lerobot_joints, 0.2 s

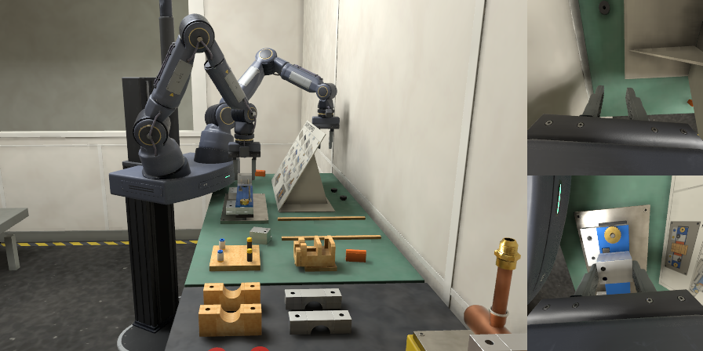R joints -33 39 12 123 -37 38 -44, 287 7 101, 0 0 -100, 86 51 0, 50. L joints 60 30 50 95 -46 67 -63, 434 416 162, 0 0 -100, -93 -38 0, 35. Torso joints 582. Base. Camera 1017 -1212 449, -46 86 -24, 88 47 0
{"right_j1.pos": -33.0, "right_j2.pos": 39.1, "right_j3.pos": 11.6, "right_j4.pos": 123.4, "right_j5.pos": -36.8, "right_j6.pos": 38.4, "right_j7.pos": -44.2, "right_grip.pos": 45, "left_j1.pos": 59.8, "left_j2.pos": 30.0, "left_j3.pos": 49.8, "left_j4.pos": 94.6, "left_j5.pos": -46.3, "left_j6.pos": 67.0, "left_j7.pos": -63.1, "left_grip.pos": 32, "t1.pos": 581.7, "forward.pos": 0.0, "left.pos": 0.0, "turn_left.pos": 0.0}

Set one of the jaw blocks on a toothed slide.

{"right_j1.pos": -33.3, "right_j2.pos": 40.0, "right_j3.pos": 11.0, "right_j4.pos": 123.5, "right_j5.pos": -37.5, "right_j6.pos": 37.4, "right_j7.pos": -43.6, "right_grip.pos": 36, "left_j1.pos": 59.8, "left_j2.pos": 30.0, "left_j3.pos": 49.8, "left_j4.pos": 94.6, "left_j5.pos": -46.3, "left_j6.pos": 67.0, "left_j7.pos": -63.1, "left_grip.pos": 32, "t1.pos": 581.8, "forward.pos": 0.0, "left.pos": 0.1, "turn_left.pos": 0.0}
